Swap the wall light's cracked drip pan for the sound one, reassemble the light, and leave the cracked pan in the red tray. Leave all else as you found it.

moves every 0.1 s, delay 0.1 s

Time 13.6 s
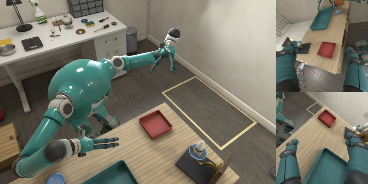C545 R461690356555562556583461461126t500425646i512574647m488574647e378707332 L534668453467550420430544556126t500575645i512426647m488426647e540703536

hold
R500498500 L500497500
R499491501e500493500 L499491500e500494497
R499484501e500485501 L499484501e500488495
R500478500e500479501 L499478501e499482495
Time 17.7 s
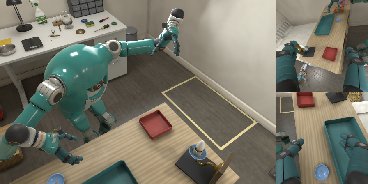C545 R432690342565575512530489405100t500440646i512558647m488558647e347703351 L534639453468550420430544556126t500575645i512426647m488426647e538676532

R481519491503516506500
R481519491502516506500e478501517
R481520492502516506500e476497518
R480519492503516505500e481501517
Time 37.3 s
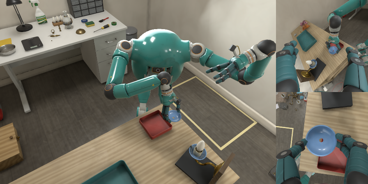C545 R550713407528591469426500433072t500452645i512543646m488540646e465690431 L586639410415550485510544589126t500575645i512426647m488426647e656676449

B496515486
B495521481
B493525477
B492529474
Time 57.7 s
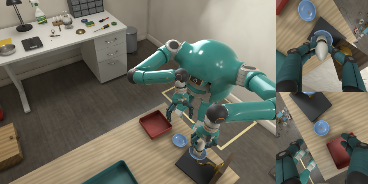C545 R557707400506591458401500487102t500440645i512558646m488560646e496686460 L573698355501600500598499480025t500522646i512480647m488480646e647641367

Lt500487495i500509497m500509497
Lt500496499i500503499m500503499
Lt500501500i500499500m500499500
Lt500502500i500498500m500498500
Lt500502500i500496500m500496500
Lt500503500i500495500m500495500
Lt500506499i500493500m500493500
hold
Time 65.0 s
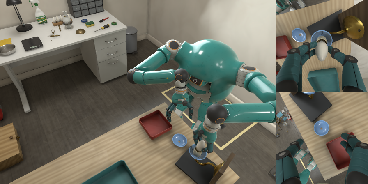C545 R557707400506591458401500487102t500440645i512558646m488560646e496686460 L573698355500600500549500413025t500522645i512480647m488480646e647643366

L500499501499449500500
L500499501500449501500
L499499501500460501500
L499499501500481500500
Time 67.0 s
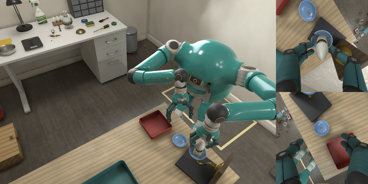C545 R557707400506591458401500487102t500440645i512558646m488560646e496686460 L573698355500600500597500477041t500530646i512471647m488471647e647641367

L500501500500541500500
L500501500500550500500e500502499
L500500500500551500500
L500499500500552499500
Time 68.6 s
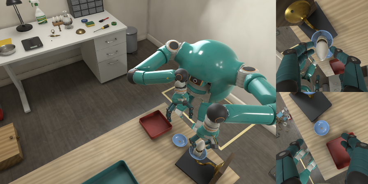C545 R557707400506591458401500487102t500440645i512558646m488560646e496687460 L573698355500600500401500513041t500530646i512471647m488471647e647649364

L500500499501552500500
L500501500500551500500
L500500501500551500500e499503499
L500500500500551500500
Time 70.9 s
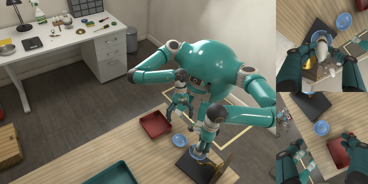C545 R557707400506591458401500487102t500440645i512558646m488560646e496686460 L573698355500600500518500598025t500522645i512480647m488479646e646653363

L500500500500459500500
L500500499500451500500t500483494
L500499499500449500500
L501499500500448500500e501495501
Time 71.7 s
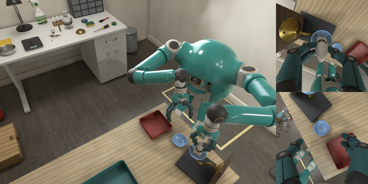C545 R557707400506591458401500487102t500440645i512558646m488560646e496686460 L573698355500600500404500527025t500522645i512480646m488479646e647649364

L501499500500448500500
L501499501499449500500
L501499501499449500500
L501499501500449500500
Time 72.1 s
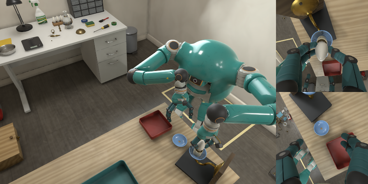C545 R557707400506591458401500487102t500440645i512558646m488560646e496686460 L573698355500600500413500451025t500522645i512480646m488479646e647648364

L501499501500448501500e500492502
L500499501500448500500
L500499501500449500500
L500499501500449500500
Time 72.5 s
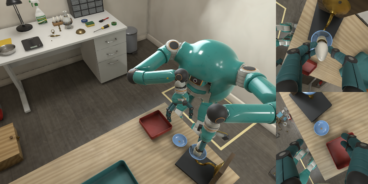C545 R557707400506591458401500487102t500440645i512558646m488560646e496686460 L573698355500600500473500404025t500522646i512480646m488479646e647646365

L500499501499449500500
L500499501499449500500
L500499501500449501500e501491503
L500498501500448501500
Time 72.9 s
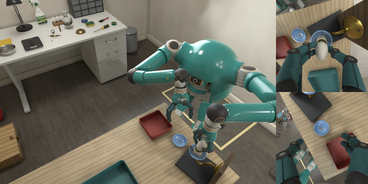C545 R557707400506591458401500487102t500440645i512558646m488560646e496686460 L573698355500600500549500413025t500522646i512480646m488479646e647643366

L499498501500448500500
L499498501500449500500
L499497500500453500500
L500497500500470500500
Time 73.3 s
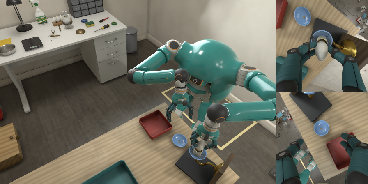C545 R557707400506591458401500487102t500440645i512558646m488560646e496686460 L573697355500600500595500470025t500522646i512480646m488479646e647641367

L500498500
hold
L500499500500500500500
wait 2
L501493500
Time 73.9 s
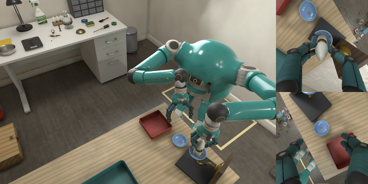C545 R557707400506591458401500487102t500440645i512558646m488560646e496686460 L573696355500600500598500479025t500522646i512480646m488479646e647641367

L501484500
L500474500
L502466499499500500500
L512461496497500501500
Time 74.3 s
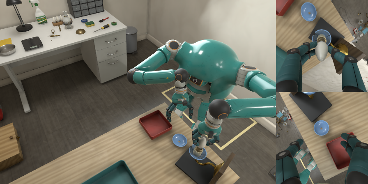C545 R557707400506591458401500487102t500440645i512558646m488560646e496686460 L573688355500600500598500479025t500522646i512480646m488479646e647637368

L524461491495500502500
L536471487490500503500e538488507
R500498500 L544483484485500505500
R501491499 L548490483484500506500
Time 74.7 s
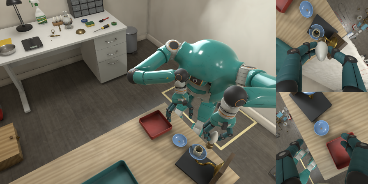C545 R557707400506591458401500487102t500440645i512558646m488560646e496686460 L585674350496599488598501479025t500522646i512480646m488479646e663633371

R502484494 L549493483483500506500
R506483482 L547495483484500506500
R511486470500498500500 L544496484485500505500
R515491461500497500500 L536496487487500504500
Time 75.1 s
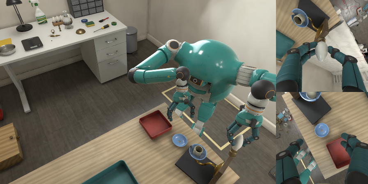C545 R559701395506591458401500486102t500440645i512558646m488560646e501681454 L606670342486592463597506478025t500522646i512480646m488479646e688639377

R516495457500497500500 L526497491491500503500
R515496456499497500500 L514499495495500502500
R515496456499497501500
R516497456499496501500
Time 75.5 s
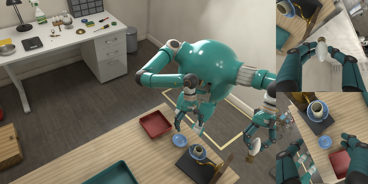C545 R566699376508591459402500481102t500440645i512558646m488560646e513677444 L616669338483586452597507478025t500522646i512480646m488479646e696642381

R515498458499496500500e529487482
R513500465e525488486
R510501473499499500500
R506505482
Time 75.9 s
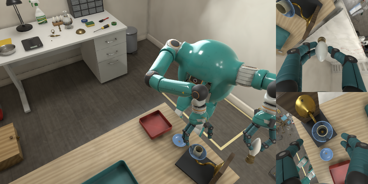C545 R572698360510591460403500477102t500440645i512558646m488560646e525672437 L616670338483586453597507478025t500522646i512480646m488479646e696642380

R503507491
R501506497
hold
hold
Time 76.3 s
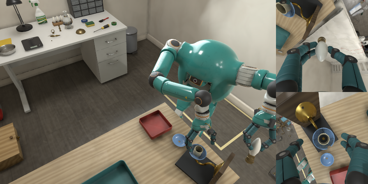C545 R573701356510591459403500477102t500440645i512558646m488560646e527673436 L616669338483586453597507478025t500522646i512480646m488479646e696642380

hold
R498509498
R497519497
R498524498
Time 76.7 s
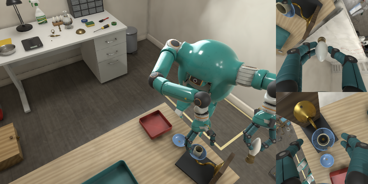C545 R573705355510591459403500477102t500440645i512558646m488560646e526675437 L616669338483586453597507478025t500522646i512480646m488479646e696642380

R500523500
R500518500
R500513500
R500507501
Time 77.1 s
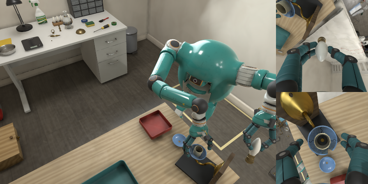C545 R572713355510591459403500477102t500440645i512558646m488560646e525681437 L616669338483586453597507478025t500522646i512480646m488479646e696642380

hold
R500500500
hold
Rt500504500i500495500m500494500
Rt500505500
Ri500495500m500494500
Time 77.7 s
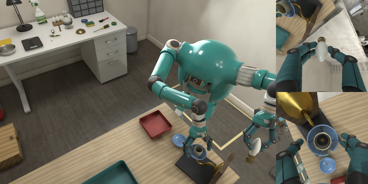C545 R572713355510591459403500477096t500442645i512555646m488556646e525681437 L616669338483586453597507478025t500522646i512480646m488479646e696642380

Rt500503500i500495500m500493500
Rt500502500i500495500m500493500
Rt500502500i500494500m500494500
Rt500503500i500494500m500494500
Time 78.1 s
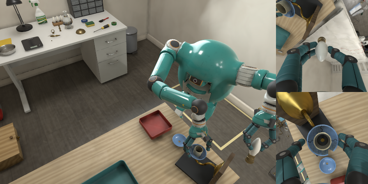C545 R573713355510591459403500477087t500445645i512550646m488548646e525681437 L616669338483586453597507478025t500522646i512480646m488479646e696642380

Rt500504500i500495500m500494500
Rt500505500i500495500m500494500
Rt500505500i500495500m500494500
Rt500505500i500499500m500494500
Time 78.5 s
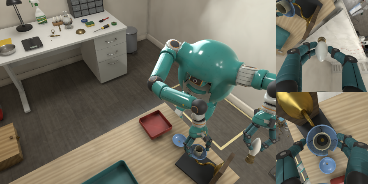C545 R572713355510591459403500477076t500450645i512545646m488542646e525681437 L616669338483586453597507478025t500522646i512480646m488479646e696642380

Rt500504500
Rt500500501i500499500m500499500
Rt500503500i500495500m500497500
Rt500507500i500492500m500494500
Rt500509500i500491500m500493500
R500499500m500493500
R500494500t500509500i500491500m500492500
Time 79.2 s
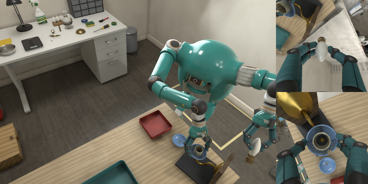C545 R572713355510591459403500477072t500453645i512544646m488540646e525681437 L616669338483586453597507478025t500522646i512480646m488479646e696642380

R500487500
R499480501
R497476504
R487480517500502500500
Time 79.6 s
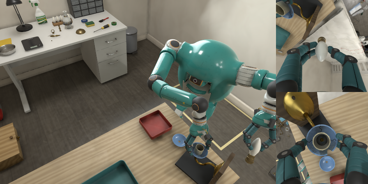C545 R572707356510591459403500477072t500453646i512544647m488540647e525677437 L616669338483586453597507478025t500522646i512480646m488479646e696642380

R477490530500504500500e468500516
R472503537500505500500
R472513539500506500500
R471517539501507499500
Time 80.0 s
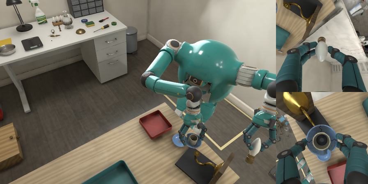C545 R562704369507590458401500483072t500453646i512544647m488540647e510680446 L616669338483586453597507478025t500522646i512480646m488479646e696642380

R471518540501507499500
R471518540501507500500
R471518539501507500500e472513534
R472518538501507500500e473511536
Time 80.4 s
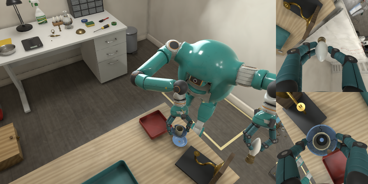C545 R549712386503590457400500494072t500453646i512544647m488540647e496688460 L616669338483586453597507478025t500522646i512480646m488479646e696642381

R472518539501507500500e474510539
R471518539501507500500e477512541
R472516537501507500500e480509541 Li500512497m500512496
R476515533501506500500
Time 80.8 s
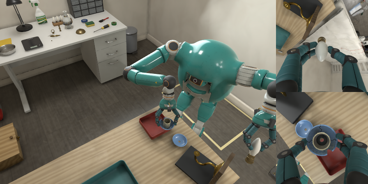C545 R537720403498590457400500504072t500453646i512544647m488540647e486693478 L616669338483586453597507478025t500522646i512480646m488479646e696642381

R481512526500505500500
R486509519500504500500
R490506513
R495503507501501500500
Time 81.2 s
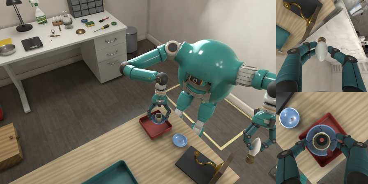C545 R529724414495590457401500511072t500453646i512544647m488540647e482694490 L616669338483586453597507478025t500522645i512480647m488479646e696642381

hold
hold
R500508499
R499516498
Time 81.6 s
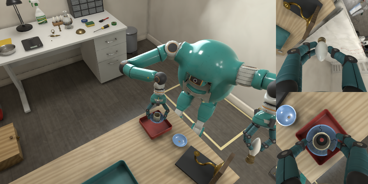C545 R528725415495591458401500512072t500453646i512544647m488540647e482695491 L616669338483586453597507478025t500522645i512480647m488479646e696642381

R499520498
R499521497
R499519498
R499515499
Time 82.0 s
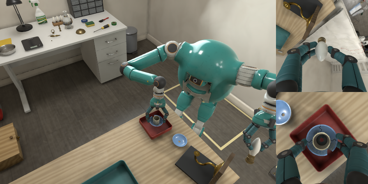C545 R527734414495591458401500512072t500453646i512544647m488540647e483700493 L616669338483586453597507478025t500522645i512480647m488479646e696642381

R499511499
R500508499
R500504499
hold
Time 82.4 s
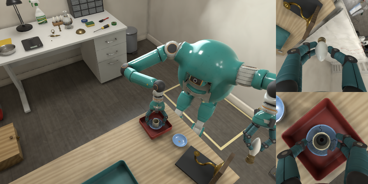C545 R527738413494591458401499512072t500453646i512544647m488540647e483702493 L616669338483586453597507478025t500522645i512480647m488479646e696642381

R500502500500500499500
hold
Rt500507500i500494500m500494500
Rt500502500i500498500m500498500
Rt500499500i500501500m500501500
Rt500498500i500502500m500502500
